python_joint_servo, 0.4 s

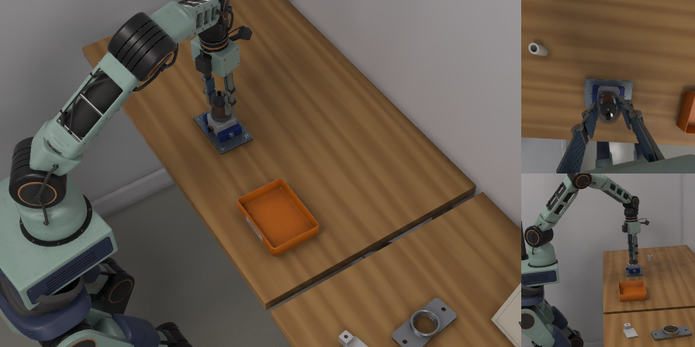R joints 35 38 55 104 -37 58 -154, 507 50 102, 0 0 -100, 16 -99 0, 44. Torso joints 349. Camera -272 -1069 1499, 39 49 -78, 76 -65 -3
arm.servo_j([0.609, 0.672, 0.966, 1.810, -0.644, 1.017, -2.690])
arm.gripper.move(0.044)
torso.move(0.349)

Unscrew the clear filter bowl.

arm.servo_j([0.607, 0.670, 0.961, 1.810, -0.642, 1.015, -2.680])
arm.gripper.move(0.060)
